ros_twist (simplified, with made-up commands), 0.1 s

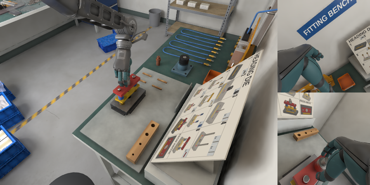R 211 -393 156, 1 -1 -100, 36 -93 1, 50, tips 15 14 124, 24 80 125, 6 79 125, -10 40 64. L 456 -57 496, 0 0 -100, -100 0 0, 96, tips 15 12 123, 21 -106 124, 4 -106 125, -13 -107 122. Camera 571 -803 658, -39 55 -74, 83 56 -3

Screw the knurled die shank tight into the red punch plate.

right_twist: {linear: {x: 0.000, y: 0.000, z: 0.000}, angular: {x: 0.00, y: 0.00, z: 0.00}}
right_gripper: {position: 0.049}
right_thumb: {thumb_x: 0.000, thumb_y: 0.000, thumb_z: 0.000}
right_index: {index_x: 0.000, index_y: 0.000, index_z: 0.000}
right_middle: {middle_x: 0.000, middle_y: 0.000, middle_z: 0.000}
right_ring: {ring_x: 0.000, ring_y: 0.000, ring_z: 0.000}
left_twist: {linear: {x: 0.000, y: 0.000, z: 0.000}, angular: {x: 0.00, y: 0.00, z: 0.00}}
left_gripper: {position: 0.096}
left_thumb: {thumb_x: 0.000, thumb_y: 0.000, thumb_z: 0.000}
left_index: {index_x: 0.000, index_y: 0.000, index_z: 0.000}
left_middle: {middle_x: 0.000, middle_y: 0.000, middle_z: 0.000}
left_ring: {ring_x: 0.000, ring_y: 0.000, ring_z: 0.000}
